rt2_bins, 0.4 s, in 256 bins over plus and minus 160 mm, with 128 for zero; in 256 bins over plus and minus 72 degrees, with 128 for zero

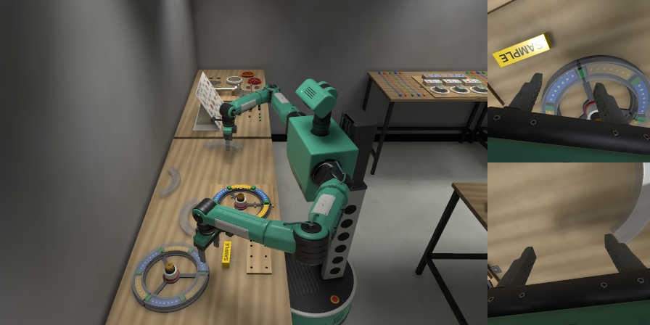R 402 -426 119, 0 1 -100, -28 -96 0, 98. L 578 337 128, 0 0 -100, 66 75 0, 73. Base. Camera 577 1145 1104, -13 -80 -58, -99 17 -1

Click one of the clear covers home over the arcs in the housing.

0 128 55 129 128 128 128 27 128 128 128 128 128 128 86 128 128 128
